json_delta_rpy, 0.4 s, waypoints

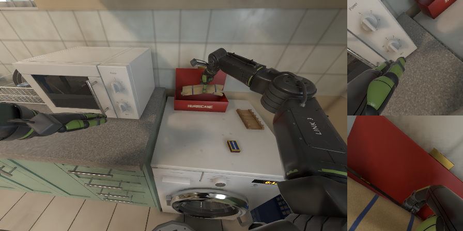R 699 -365 984, 2 1 -100, 95 -32 2, 59, tips 15 4 124, 23 78 125, 7 79 125, -10 43 56, -22 42 51. L 381 180 1020, 0 0 -100, -94 35 0, 30, tips 56 -104 74, 27 -144 97, 4 -153 102, -17 -145 98, -40 -123 86. Base. Camera 105 -22 1307, 75 -19 -64, -25 -97 0

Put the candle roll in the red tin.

{"right": {"position": {"x": -2.5, "y": 0.1, "z": -30.3}, "rotation": {"roll": 0.0, "pitch": -0.1, "yaw": 0.0}, "grip": 0.46, "thumb": {"thumb_x": 0.8, "thumb_y": 17.1, "thumb_z": -0.3}, "index": {"index_x": -0.5, "index_y": -7.7, "index_z": -0.7}, "middle": {"middle_x": -0.3, "middle_y": -7.4, "middle_z": -1.6}, "ring": {"ring_x": -0.2, "ring_y": 0.3, "ring_z": -0.2}, "little": {"little_x": 0.4, "little_y": 0.0, "little_z": 0.0}}, "left": {"position": {"x": 0.6, "y": 0.6, "z": -0.4}, "rotation": {"roll": -0.1, "pitch": 0.0, "yaw": 0.0}, "thumb": {"thumb_x": 0.0, "thumb_y": 0.0, "thumb_z": -0.1}, "middle": {"middle_x": 0.0, "middle_y": 0.4, "middle_z": -0.5}, "ring": {"ring_x": 0.0, "ring_y": 0.1, "ring_z": 0.1}}, "base": {"forward": 0.0, "left": 0.1, "turn_left": 0.0}}
